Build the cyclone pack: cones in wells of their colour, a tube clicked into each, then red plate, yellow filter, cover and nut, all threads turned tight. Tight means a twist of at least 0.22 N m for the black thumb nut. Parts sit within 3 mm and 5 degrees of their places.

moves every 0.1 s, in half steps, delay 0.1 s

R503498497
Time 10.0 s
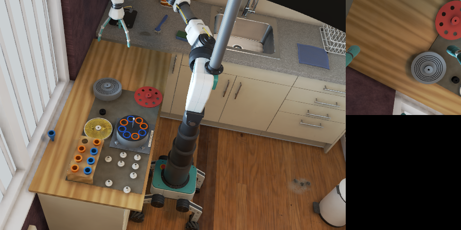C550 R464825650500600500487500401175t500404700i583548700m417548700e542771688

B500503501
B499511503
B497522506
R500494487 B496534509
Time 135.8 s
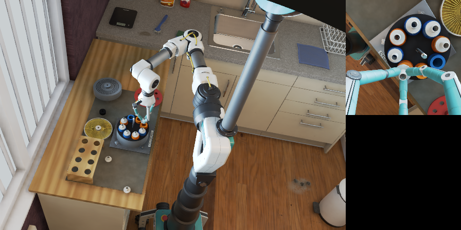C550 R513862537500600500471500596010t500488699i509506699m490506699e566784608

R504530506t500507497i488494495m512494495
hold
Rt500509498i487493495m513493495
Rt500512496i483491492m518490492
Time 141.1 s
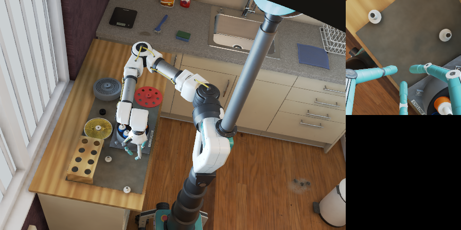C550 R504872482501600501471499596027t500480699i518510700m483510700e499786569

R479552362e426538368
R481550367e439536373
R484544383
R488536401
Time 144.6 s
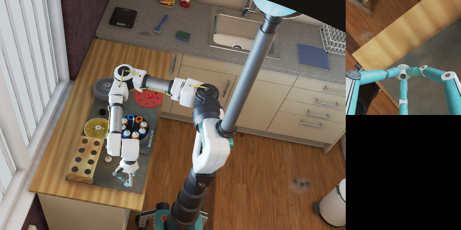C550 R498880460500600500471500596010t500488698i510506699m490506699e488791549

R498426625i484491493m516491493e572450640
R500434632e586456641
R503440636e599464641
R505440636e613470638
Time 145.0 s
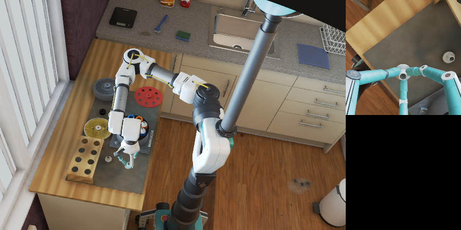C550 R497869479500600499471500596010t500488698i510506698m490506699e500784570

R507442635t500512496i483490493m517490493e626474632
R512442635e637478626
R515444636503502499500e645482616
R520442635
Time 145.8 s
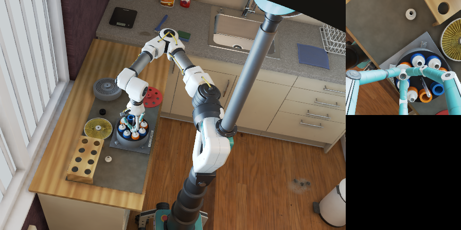C550 R501852521500600500471500596010t500488698i510506699m490506699e542780602

R531492633
R529528617
R523560594
R516578561t500512496i482490492m517490492
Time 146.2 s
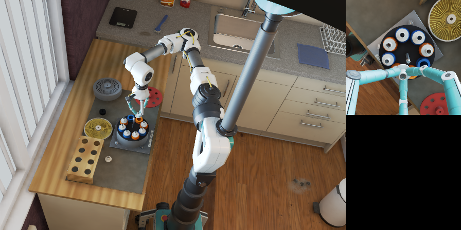C550 R505852541500600500471500596010t500488698i510506698m490506699e565783608

R510580536
R507568515
R504550506
R504530501
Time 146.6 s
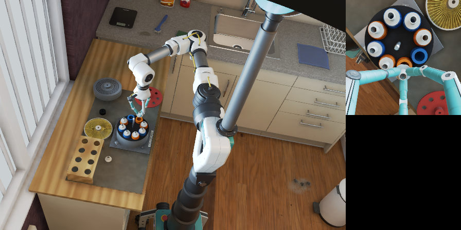C550 R507863547501600500471500596010t500488698i509506698m490505699e570784608

hold
hold
hold
hold
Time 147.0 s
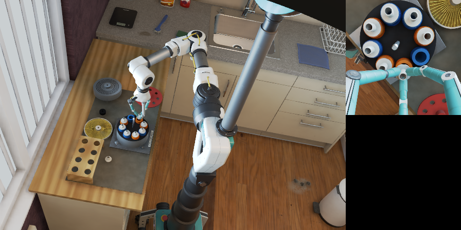C550 R507866547500600500471500596010t500488698i509506698m490505699e570784608

R499508497
R498518499
R498524499
R500526500
R501528498
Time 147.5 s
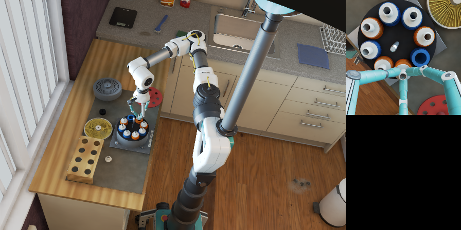C550 R506869548500600500471500596010t500488698i509506698m490505699e569785608

R501532498
R501532496
R503532499m519490492
R503532499t500513496i482489493m519489493
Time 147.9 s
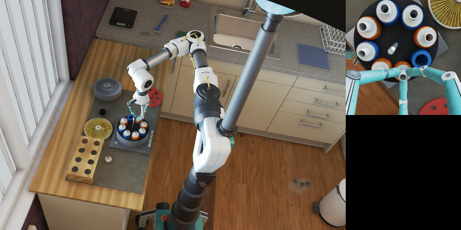C550 R506872547500600500471500596010t500489698i509506698m490506698e569785608

R501524498
R500502500
R500480500
R500476500
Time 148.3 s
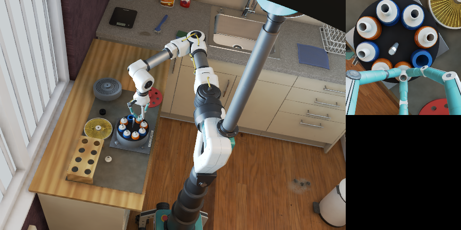C550 R506872547500600500471499596010t500489698i509506698m490506698e569785608

hold
R503484497
hold
Ri483490493m517490493
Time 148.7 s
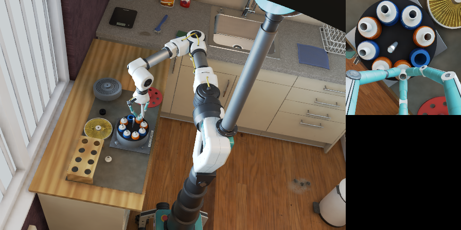C550 R506870548500600500471500596010t500488698i509506698m490505699e569785608

hold
Rt500512496i484491493m517491493
Rm516491493
R503502497
R503510497
R503514497t500506498i492495497m508495497
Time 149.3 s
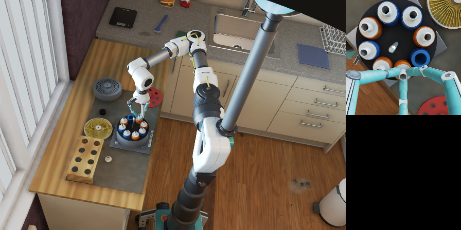C550 R506870548500600500471500596010t500488698i509506698m490506699e569785608

Rt500499500i500500501m501500500
Ri501500500m499500500
Rt500499500i501501500m499501500
Rt500498500i502501499m498501500
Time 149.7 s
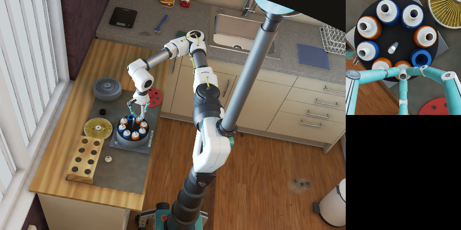C550 R506871548500600500471500596014t500486698i511507699m488507699e569785608

Rt500497500i502501500m498501500
Rt500496500i503502500m497502500
Ri504502500m496502500
Rt500498500i504502500m496502500
Rt500498501
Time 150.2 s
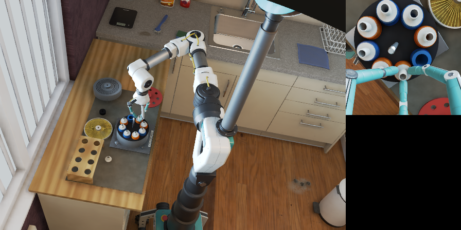C550 R506871548500600500471500596023t500482698i515509699m485509699e569785608

R501486498i502501501
R501468498499502502500
R498438495499508502500
R493406489500520500500
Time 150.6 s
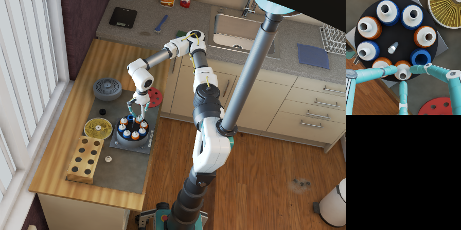C550 R506869548500600500472500596027t500480699i518510700m483510699e570784608

R476392474500532500500
R450396451500540500500
R427426428500544500500
R408464408500546500500
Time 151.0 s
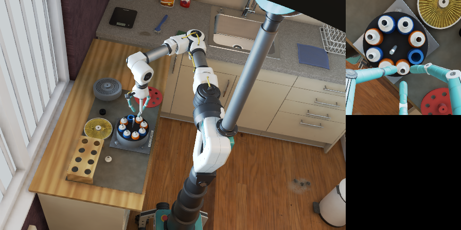C550 R502855544500600500487500599027t500480699i518510700m483510699e560783607

R406498392500546500500
R411518377500546500500
R423530369500546500500
R437538361500548500500
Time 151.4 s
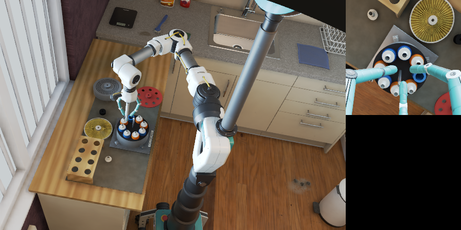C550 R488854529500600500511500599027t500480699i518510700m483510699e535783599

R446552365499548502500
R454572372499548502500e381486417
R457590386499546502500e401494422
R461602404499544502500e415500425
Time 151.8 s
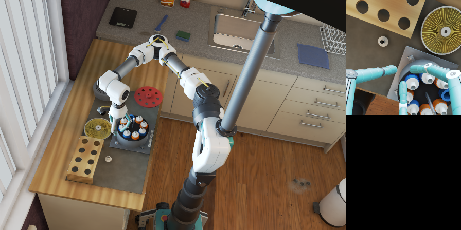C550 R479862509501600500535500594027t500480699i518510700m483510699e515783586

R467604424499542502500e436530438
R473596441499536502500e452540450
R478576456499528502500e465534461
R487558467e478532473
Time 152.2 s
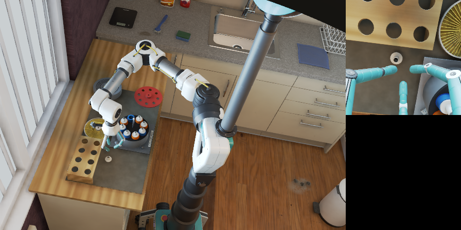C550 R473877497501600500554499584027t500480699i518510700m483510699e505787576

R491538478e487518484
R497520486e496512494
hold
hold
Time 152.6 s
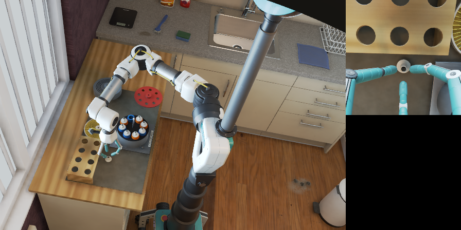C550 R471884494500600500558500581027t500480699i518510700m483510699e503790574

hold
hold
R504514500
R504530501
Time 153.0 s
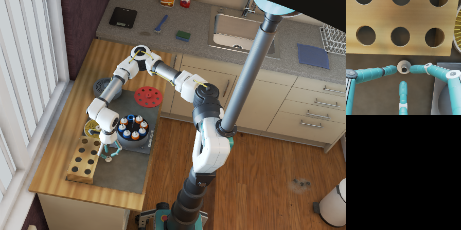C550 R471884494500600500558500581027t500480699i518510700m483510699e503790574

R506542502
R504542501
R503536499
R503526499
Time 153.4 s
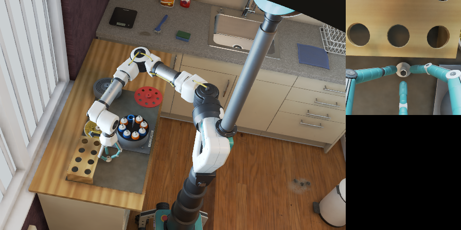C550 R472891494500600500558500581027t500480699i518510700m483510699e503793573

R501516498
hold
hold
Rt500502500i497498500m502499500
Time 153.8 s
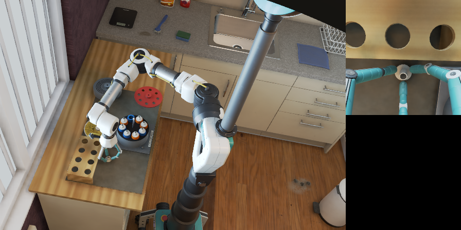C550 R471893494500600500558500581027t500480699i518510700m483510699e503794573

Rt500505500i495497500m504498500
hold
Rt500505500i496498500m504498500
Rt500502500i496498499
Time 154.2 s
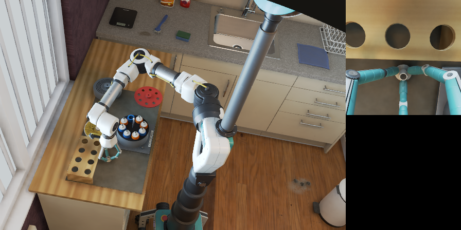C550 R471893494500600500558500581017t500485699i513507700m487508699e503794573

Rt500507498i490494496m509495497
R503494499t500501500i498498499m501499500
R504478501t500506498i493496497m507496497
R504456508500498500500t500511496i487493495m513493495
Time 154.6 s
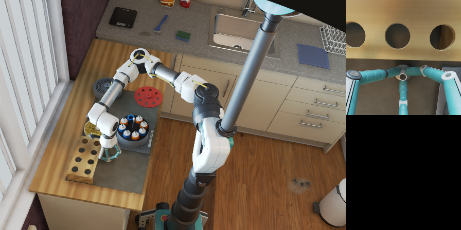C550 R471892494500600500558500581013t500487699i510506699m488506699e503794573

R507430528500492500500i486492494m514492494
R508410552500488500500i486492495m513492495
R513400580500484500500t500511496i485491494m514491494
R516400600500482500500i484491493m515491494
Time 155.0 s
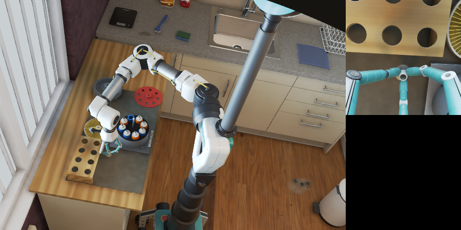C550 R472881501500600500554500584011t500488698i510506699m489506698e508789579

R525402610500480500500
R534404615500480500500e607460585
R546406611501480498500
R558408607501480498500
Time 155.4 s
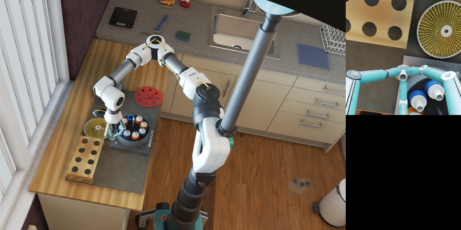C550 R476867518499600499546501589010t500488698i510506698m490506698e524783592

R572418606503480499500
R580434607503482499500
R580470605502482501500
R574508600501482498500
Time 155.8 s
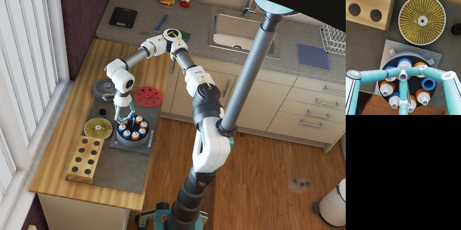C550 R487856534499600500536500593010t500488698i510506698m490506698e544781602

R560538586501484498500
R543552569501486498500
R529550549
R519540530
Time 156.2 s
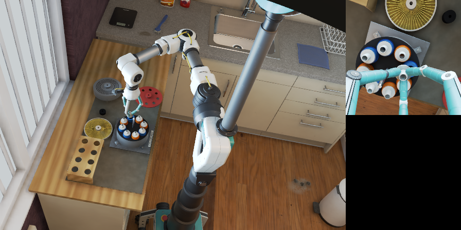C550 R494863546500600500529500596010t500488698i510506698m490506698e559783607

R513526518
hold
hold
hold
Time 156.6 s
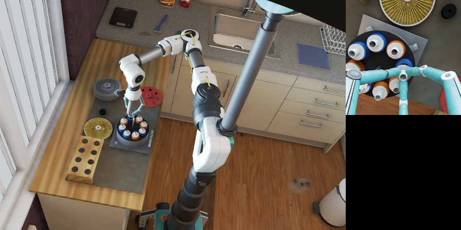C550 R496866549500600500528500596010t500488698i510506698m490506698e561784607

Ri483492494m515490494
hold
hold
R501506496
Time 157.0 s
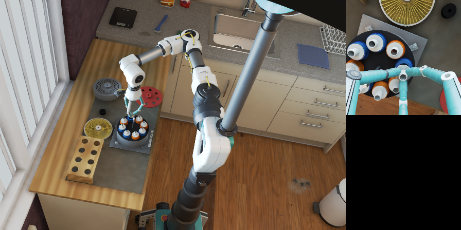C550 R496866549500600500528500596010t500488698i509506699m489506699e561784607

R499516497t500506498i490495496m509495496
R499524497t500505499i491495497m509495497
R501526498
R501528498
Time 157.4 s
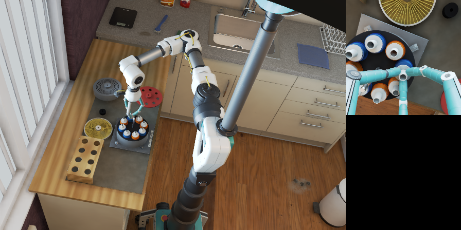C550 R495869549500600500528500596011t500487699i509506699m489506699e561784607

R503532499i491496496m508495497
R503532499t500505498i493497497m507496497
R503530499t500504499m507496498
R503530499t500506499i490494497m510494497
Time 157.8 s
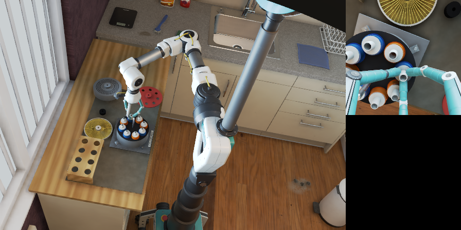C550 R495872549500600500528500596011t500489698i509507698m489507698e560784607

R503524499t500511497i485490495m515490495
R503502499t500513496i481488493m519488493
R502480501t500513495
R503476499
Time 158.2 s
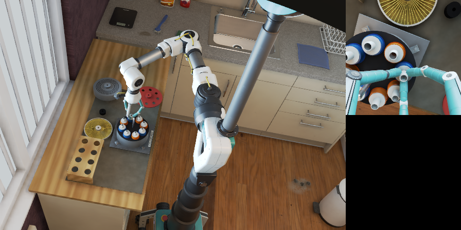C550 R495872549500600500528500596010t500489698i509506698m489506698e560785607

R503476499t500514495
Rt500509497i487492495m513493495
Ri488492495
Rt500508498m512493496
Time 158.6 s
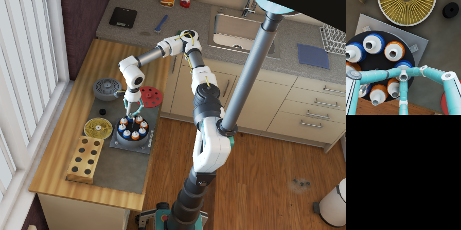C550 R495869549500600500528500596010t500489698i509506699m489507698e561784607

hold
hold
Ri488494495m511493496
R503502497t500507498i490495497m509495497
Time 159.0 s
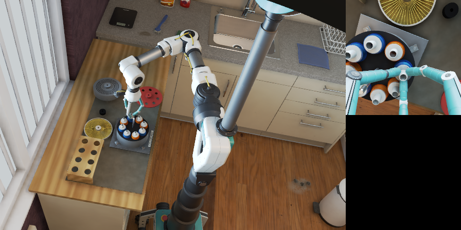C550 R495869549500600500528500596011t500488699i510506699m489506699e561784607

R503510497t500506498i491496497m508495497
R503514497t500503499i496498498m504497498
Rt500501500i500499500m501500500
Rt500499500i501500500m499500500
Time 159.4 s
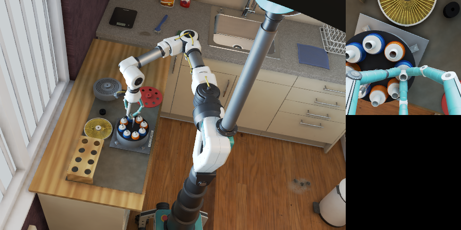C550 R495871549500600500528500596012t500488699i510507699m489507699e561784607

Rt500498500i501500500m499501500
Rt500498500i501501500m498501500
Rt500497500i502501500m498501500
Rt500495500i505503500m496502500
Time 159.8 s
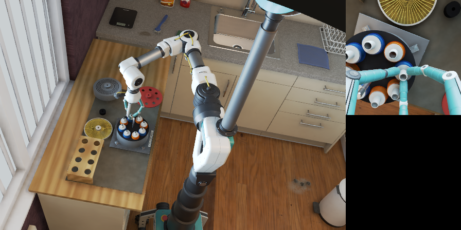C550 R495871549500600500528500596017t500485699i512507699m487508699e561784607

Rt500495500i505503500
Rm497501500
Ri502501500
R503488499
R503470499
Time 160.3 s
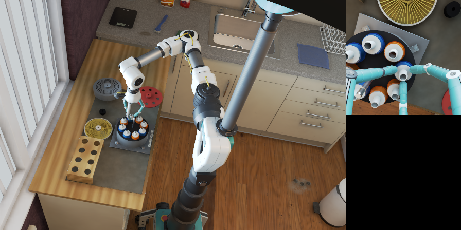C550 R495871549500600500528500596027t500480699i517510699m483510699e561784607

R509460516t500493500i506503500m494504500
R520458544t500490500i508504500m492505500
R531474578e597504508
R543496603
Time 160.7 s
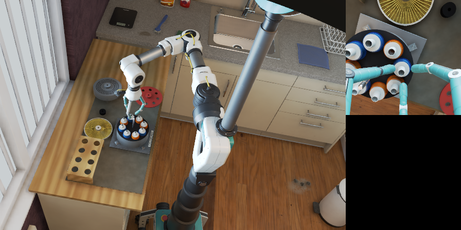C550 R497866552500600500528500596042t500472699i523513699m477513699e567784608

R550518619i501501500
R550532623
R551540626
R549544625
